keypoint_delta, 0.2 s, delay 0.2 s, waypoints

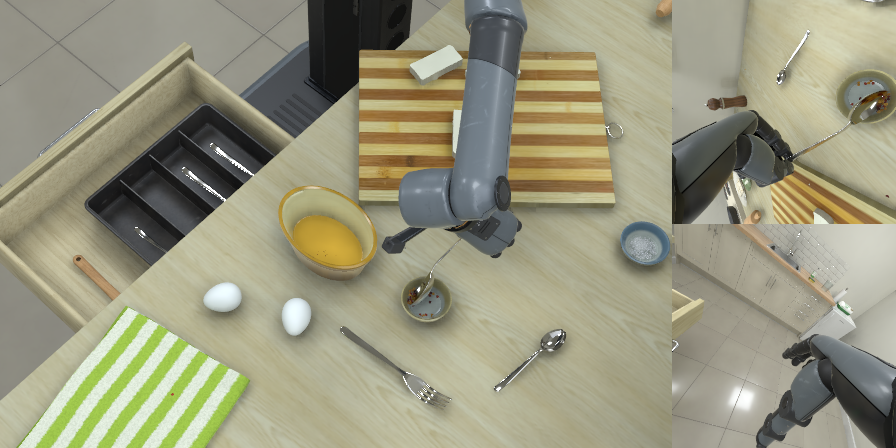R -599 1250 1295, 0 100 0, -81 0 -58, 96, tips 17 -13 122, 29 106 123, 6 107 125, -18 107 121. L 206 1335 784, 6 71 70, -81 -38 45, 0, tips 16 -40 123, 24 -52 124, 6 -52 123, -14 -43 56. Camera 1576, 0 86 50, 100 0 0

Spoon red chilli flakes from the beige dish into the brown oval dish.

R500500500500500501501499499 L522514523440501487441505493t504479492i499514494m500507496r500500500
